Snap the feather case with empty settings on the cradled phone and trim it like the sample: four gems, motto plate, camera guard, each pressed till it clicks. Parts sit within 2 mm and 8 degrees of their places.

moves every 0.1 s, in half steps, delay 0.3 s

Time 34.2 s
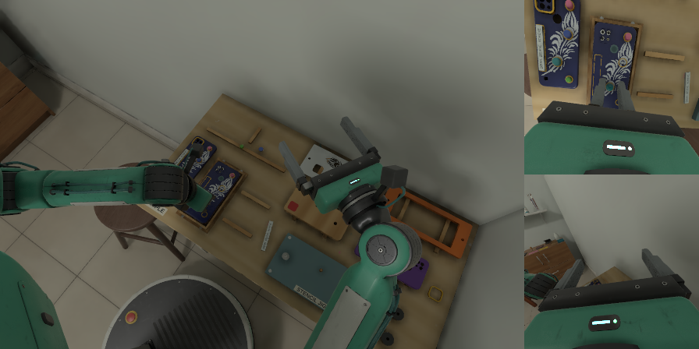C566 R524615318458507591591504541110e506655198 L463692319518595525582500442022e362655307

L494504494477502516500
L494502494479500517500
L494502491478500519500e535510502
L494502491477500516500
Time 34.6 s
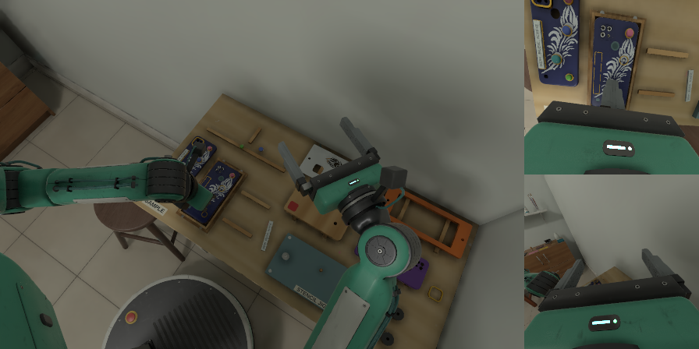C566 R524615318458507591591504541110e506655198 L463692318512598516581500442000e365655309

L497510493486500510500
L499518497
L498526496
L498536496
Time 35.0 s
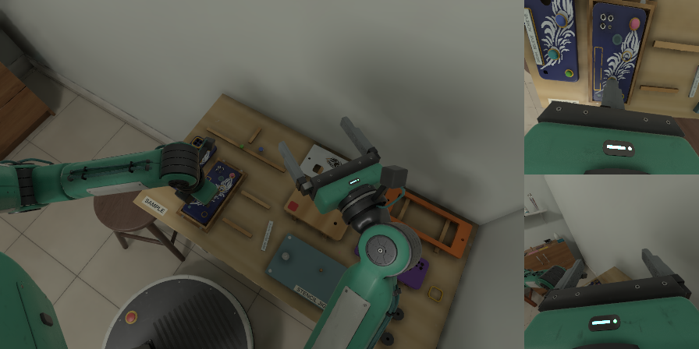C566 R524615318458507591591504541110e506655197 L461693317501600500581500442000e371657310

L498538496
hold
hold
hold
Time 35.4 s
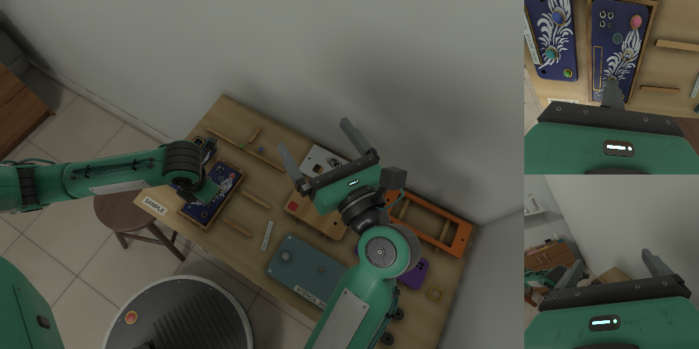C566 R523614317458507591591504541110e506655197 L462694317501600501581500442000e371656310

L497516498497500501525
L499492502500500500500e501504498
L512468522509498494500
L525444546519496486500
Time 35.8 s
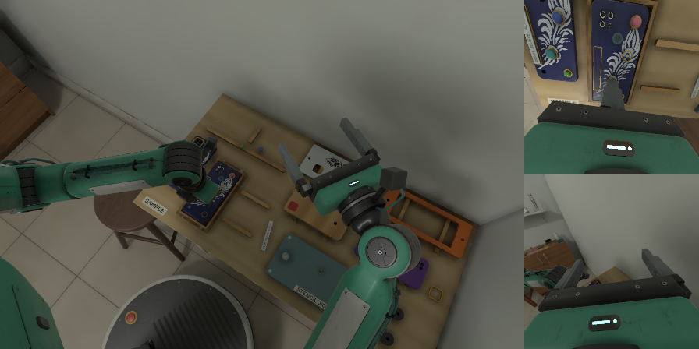C566 R524615317458507591591504541110e506655198 L462694317500600501581500442000e371657310

L539448567525496481500
L547466580527498482500e519490529
L550484587528498483500e520492523
L550496587529496481500e515494520
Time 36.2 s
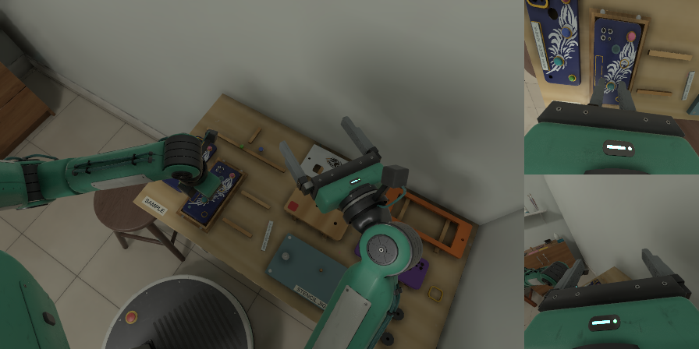C566 R524614318458507591591504541110e506655198 L466687324506599509582500443025e373656315

L546506579527496482500e512496515
L539512567523498484500e510498509
L532516553521498487500
L525520541517498490500
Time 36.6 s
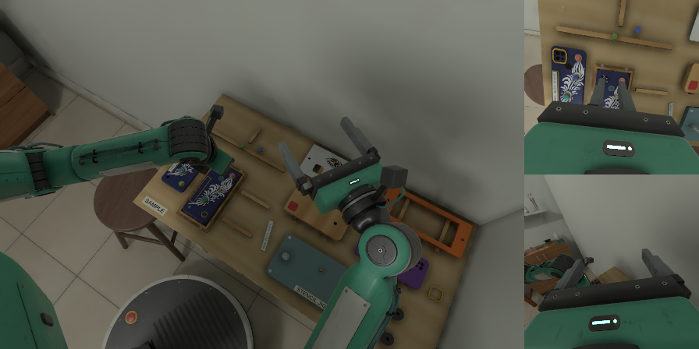C566 R524615318458507591591504541110e506655198 L476684343519594529584500445025e376654319

L518520527513498492500
L509514516509500494500
L504506505
hold
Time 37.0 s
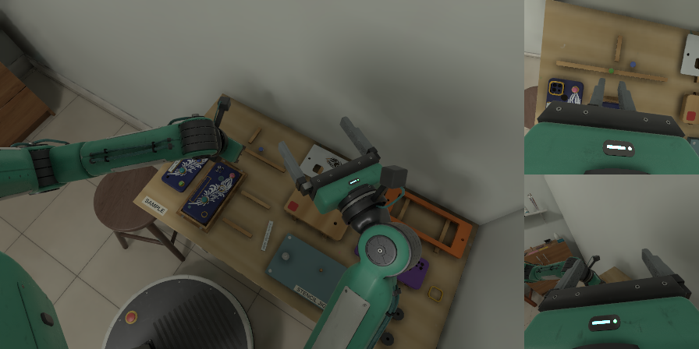C566 R524615318458507591591504541110e506655198 L483688354526587541584500446025e378654320

hold
hold
hold
L503512507500498500500
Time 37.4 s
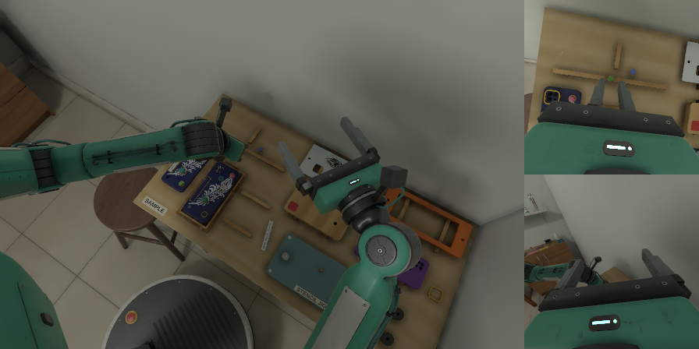C566 R524615318458507591591504541110e506655197 L484690356528586544584500446025e377654320

L507524514
L508524513
L508518510
L506516509
L506512506
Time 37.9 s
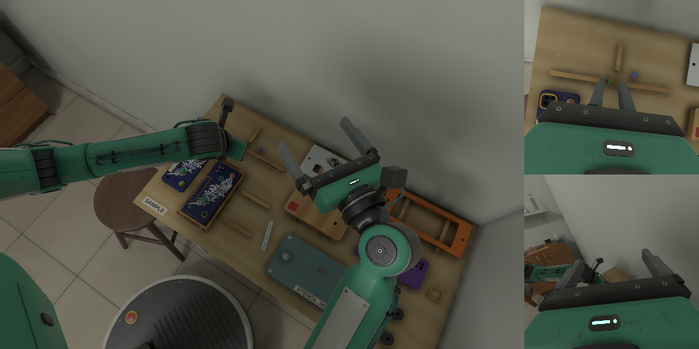C566 R524615318458507591591504541110e506655197 L485694358527586544585500447025e379654320

hold
L500500500
hold
hold
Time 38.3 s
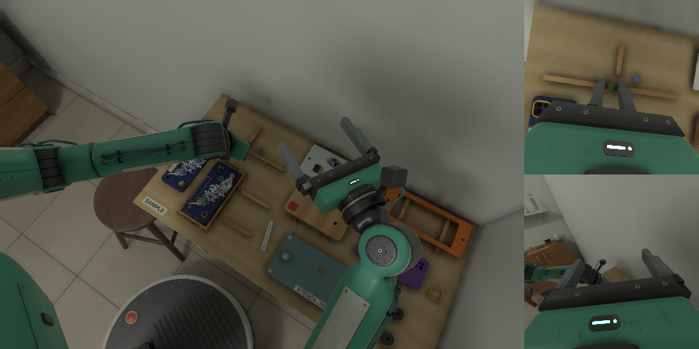C566 R524615318458507591591504541110e506655197 L486697360527586544585500447025e380655320

L499498497500500500483
hold
hold
hold
L499494497
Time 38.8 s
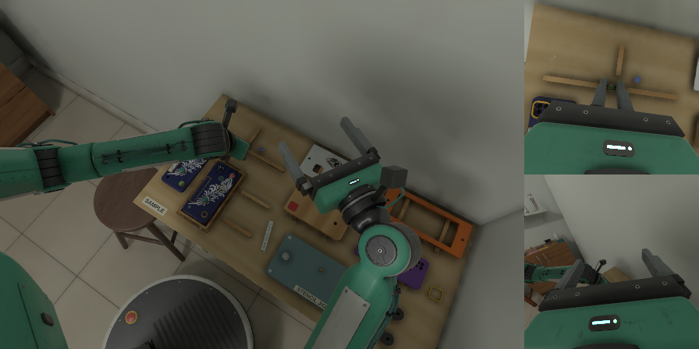C566 R524615318458507591591504541110e506655197 L486697360527586544585500447011e380655320

L497476493e502500497
L492454483500502500500e496498499
L480446458500504500500
L470448434500506500500
L462456417500508500500
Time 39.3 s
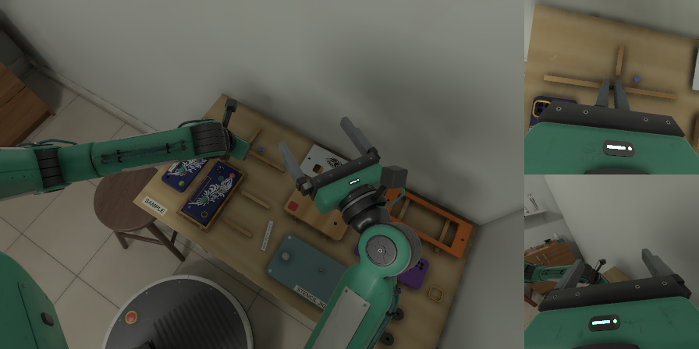C566 R524615318458507591591504541110e506655197 L486695360527586544585500447010e380655320

L459468410500508500500e459502475
L457482403500508500500e456504465
L457492403500508500500e457502464
L457500403500508500500e455498463
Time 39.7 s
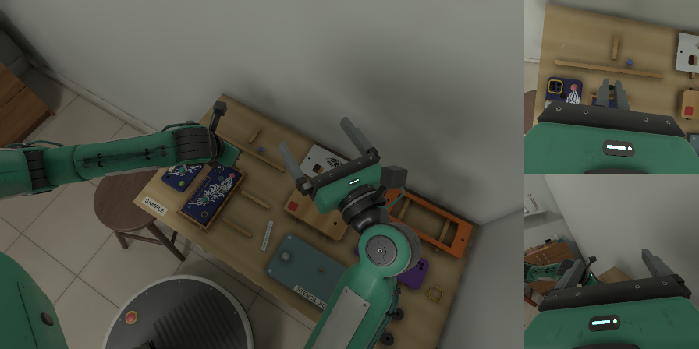C566 R524615318458507591591504541110e506655197 L479684345530586542582500443010e370654317

L457506406500508500500e456498461
L461514411500508500500e459498460
L464518421500508500500e464496464
L470522434500506500500
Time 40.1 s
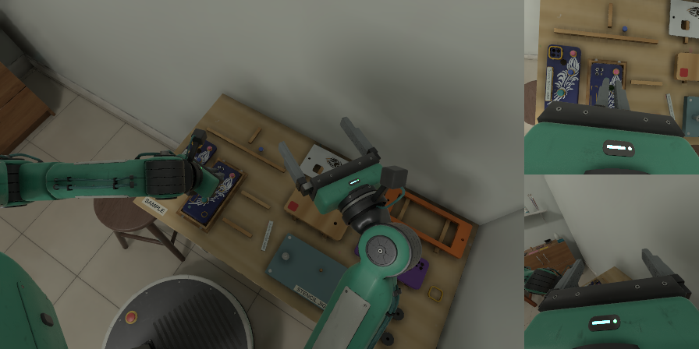C566 R524615318458507591591504541110e506655197 L470683325532586540578500438010e360653308

L476522446500504500500
L484520463499504502500
L490516476
L495508487
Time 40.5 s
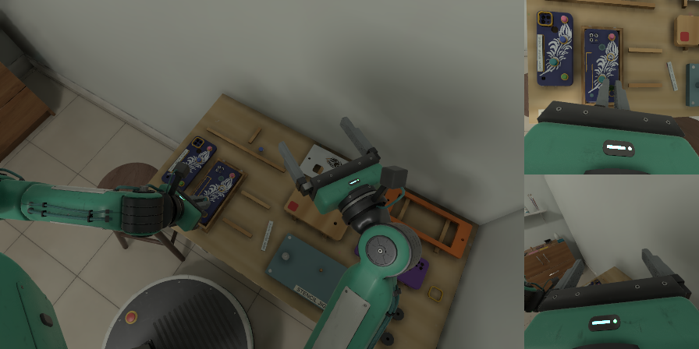C566 R524615318458507591591504541110e506655198 L463687310534586539575500434010e353652302

hold
hold
hold
L500498500
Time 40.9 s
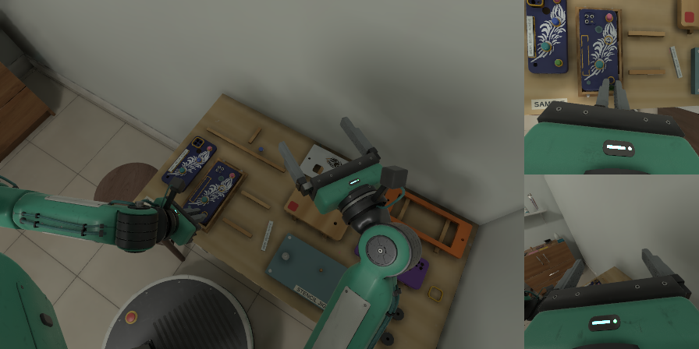C566 R524615318458507591591504541110e506655198 L461690305534586538574500433010e351652300

hold
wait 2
L504502505
L508504513
L510506514
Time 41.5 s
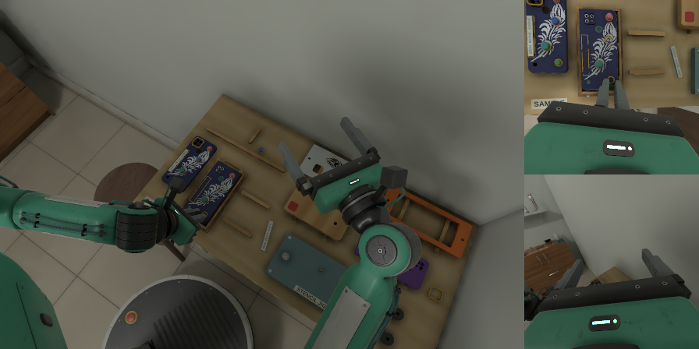C566 R524615318458507591591504541110e506655198 L461690305534586538574500433010e351652300

L509508511
L506510506
L502508501
L499508497
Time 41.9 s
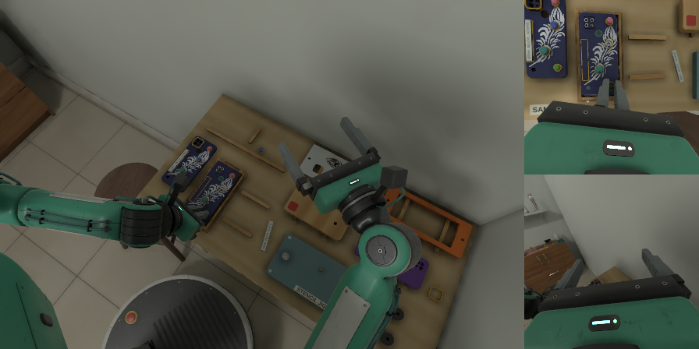C566 R524615318458507591591504541110e506655198 L463692308534586538574500433010e353652302

L499508497
hold
hold
hold
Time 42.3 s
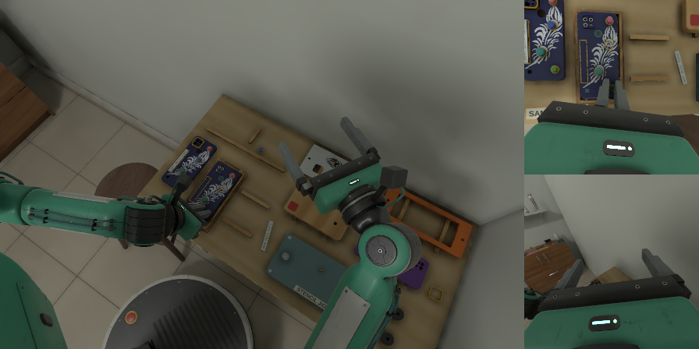C566 R524615318458507591591504541110e506655198 L463694309534586538574500433010e353652302

L498500499501500498508
hold
hold
hold
L499492497497500505500
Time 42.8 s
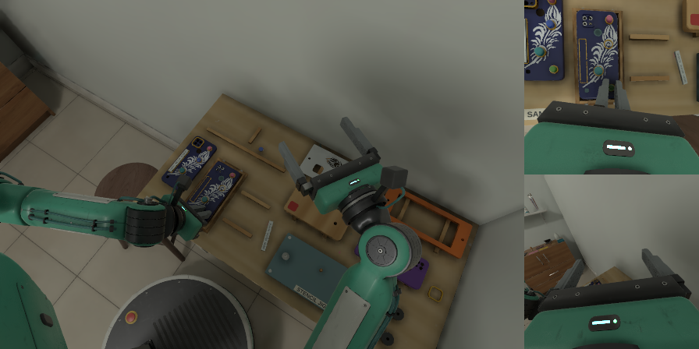C566 R524615318458507591591504541110e506655198 L463694309535586538574500433018e353652302

L501486498491500510500
L503484499484500516500e534512511
L502486501477500520500e544516513
L501490498478500519500
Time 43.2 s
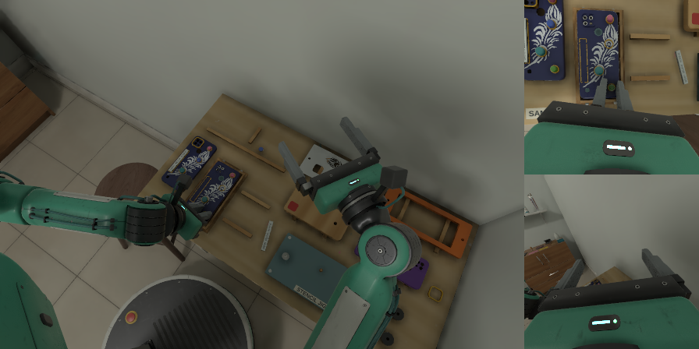C566 R524615318458507591591504541110e506655198 L463693309532588535574500433018e355653303

hold
hold
hold
hold
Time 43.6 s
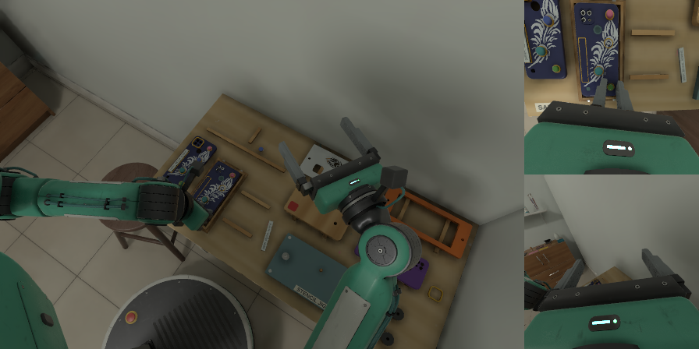C566 R524615318458507591591504541110e506655198 L464691309521595523574500433018e361655305

L498500496492500509482
L497502493484500516500
L497502493479500520500
L496504492478500519500
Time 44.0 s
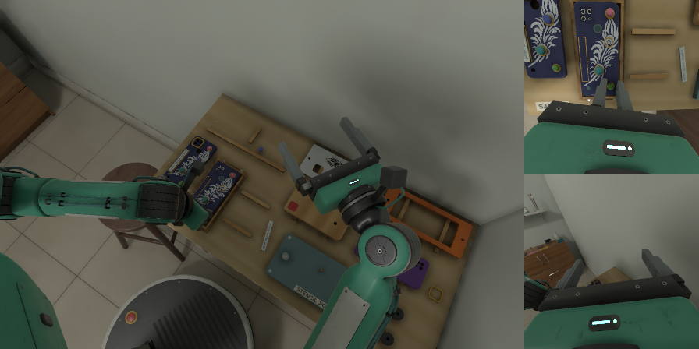C566 R524615318458507591591504541110e506655198 L463692309520595523574500433018e361655305

L493502493478500519500
L493502493481502518500e532510500
L496510495488502511500
L499518497
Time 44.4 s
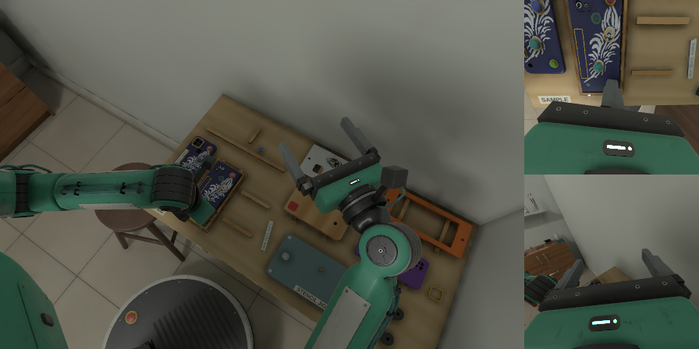C566 R524615318458507591591504541110e506655198 L463693308507599508574500433000e368657307

L499526497
L498534499
L497536498
hold
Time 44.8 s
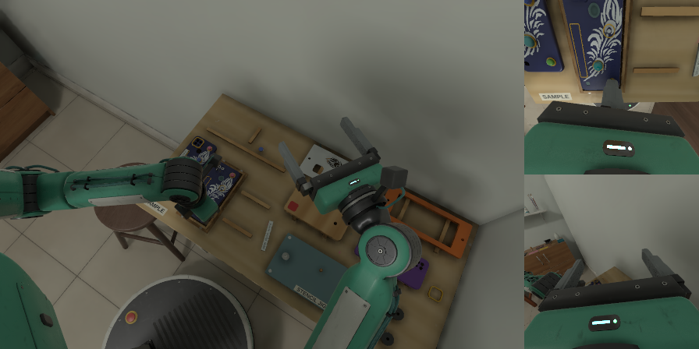C566 R524614318458507591591504541110e506655198 L462694307500600500574500433000e371658307

hold
hold
L497512498501498503527
L501488503502500501500
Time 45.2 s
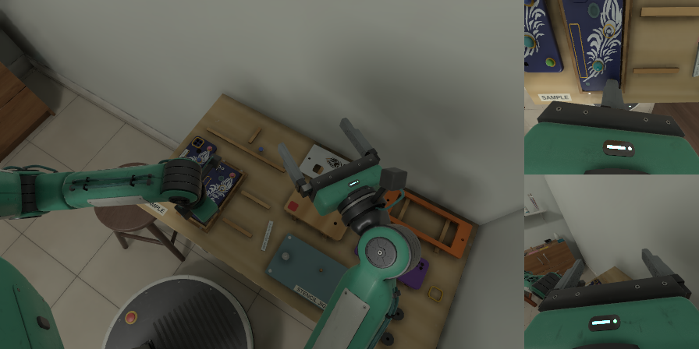C566 R524615317458507591591504541110e506655198 L462694307501600501574500433000e371658307

L518464524507504493500e513498513
L535442548514506486500
L549450567519508482500
L559466581521510480500e528484545
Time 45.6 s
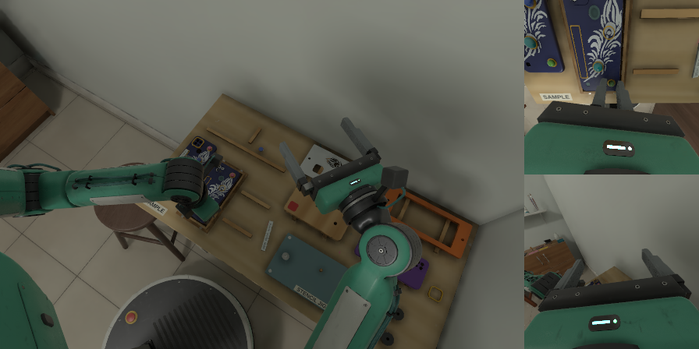C566 R524615318458507591591505541110e506655198 L463693309500600501574501432027e372658308

L563482586519510479500e525486538
L565490587519508479500e523486534
L563498586519508479500e518486531
L561506585519510479500e517488526
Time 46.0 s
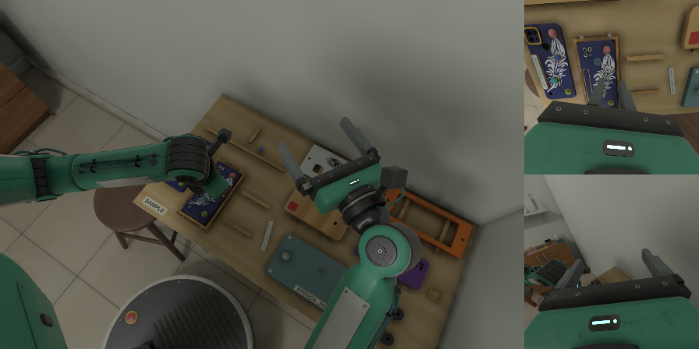C566 R524614318458507591591504541110e506655198 L474684324514598514569500428027e377656316

L557514577518508481500e512492518
L551520568515508481500e511494512
L539524553513506485500
L530524542512506486500
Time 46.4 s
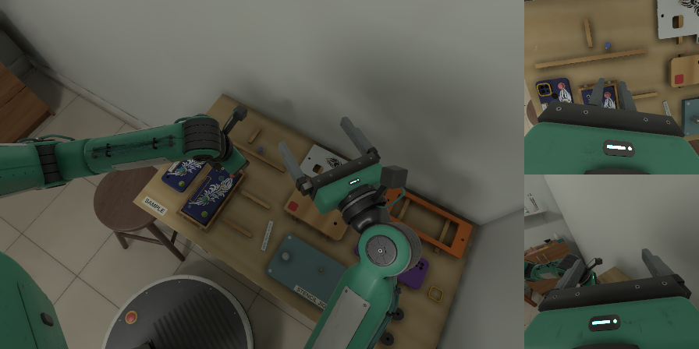C566 R524615318458507591591504541110e506655197 L488685343529592525564500423027e381653322

L521520526509504490500
L513514516504502493500
L506506506
L502502501501500498500
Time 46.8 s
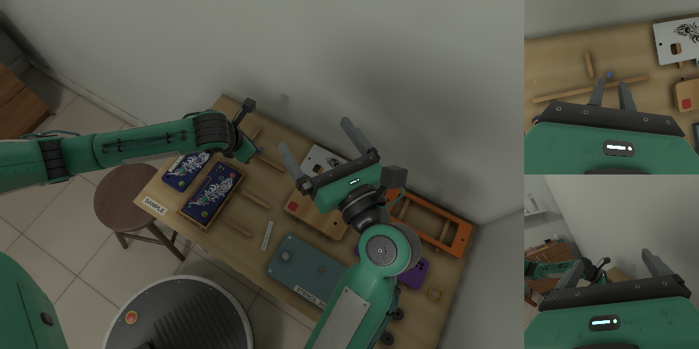C566 R524615318458507591591504541110e506655197 L496690354540586532561501420027e382652325

L499498497
hold
hold
hold
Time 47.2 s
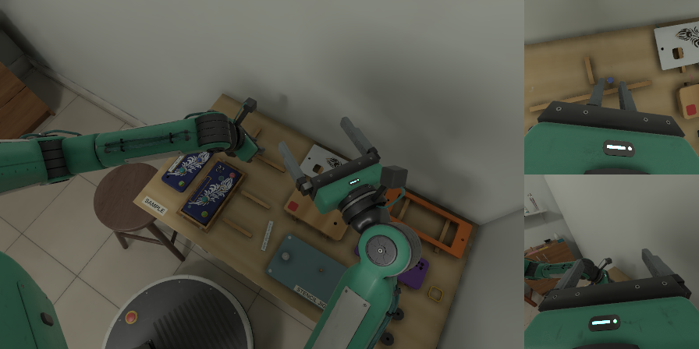C566 R524615318458507591591504541110e506655197 L497691356542585532560500420027e383652325

L505512503
L509526508
L512526508
L510520507e514508493
L507518504
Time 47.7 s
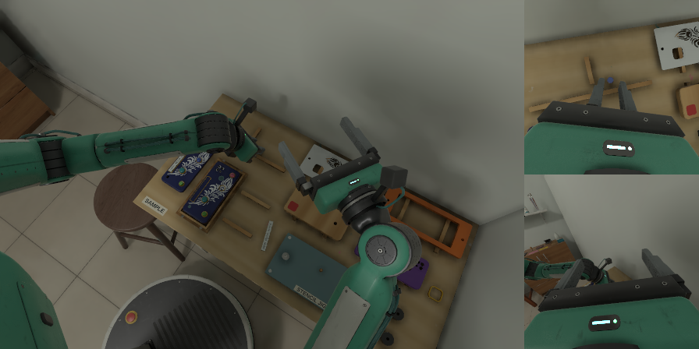C566 R524615318458507591591504541110e506655197 L498692356542585532560500420027e383652324

L506514502
L504506501
hold
hold
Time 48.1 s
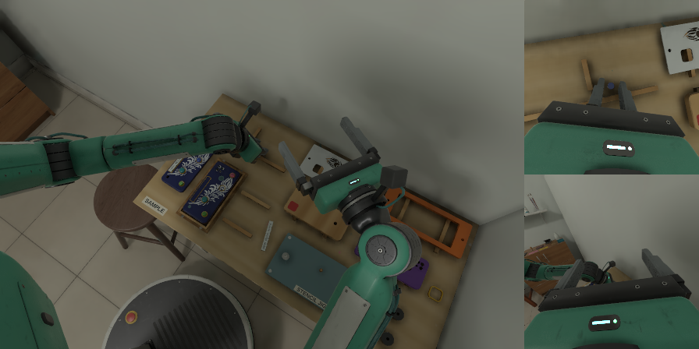C566 R524615318458507591591504541110e506655197 L500698358542585532560500420027e386654323

hold
R498502492511500481500 L499498497500500500482
R498504489521502458500 L499494497
R496506485530502441500 L501478496494500498500
R495508482535502427500 L501458491486498500500
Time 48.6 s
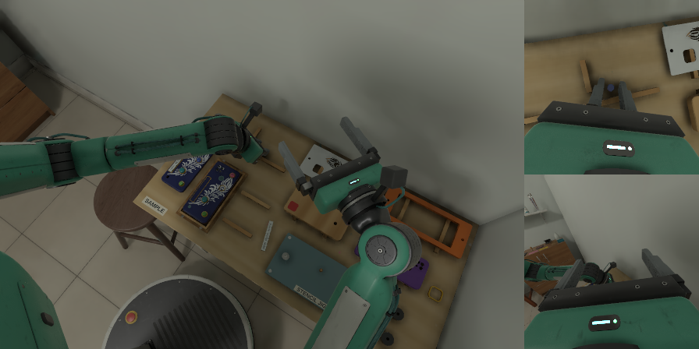C566 R524615318458507591591502541110e506655197 L500699358542585532560500420027e386654323

R495510479536504421500 L502446479471496500500
R495510479536504418500 L504442469458496501500e524494514
R496510478535504415500 L505440460450494500500
R495508479535504415500 L507440454447494500500
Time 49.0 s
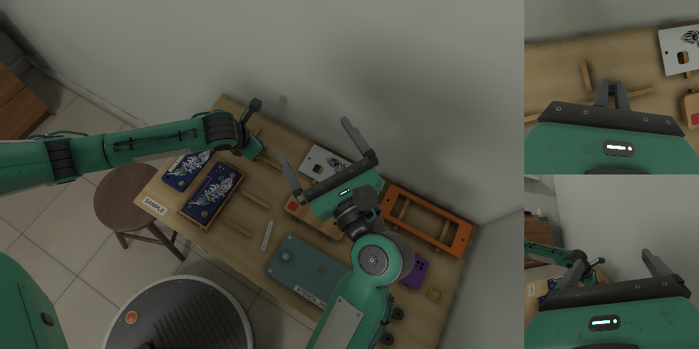C566 R523616316462505592584460537110e506657192 L501695358542586528561496421013e386653325

R495508479533504416500 L506444451447494500500
R495510479530506412500 L505444450447494500500
R495510479530508412500 L504448447448494501500e536508490
R493508478529506414500 L507448447448494501500e537512484
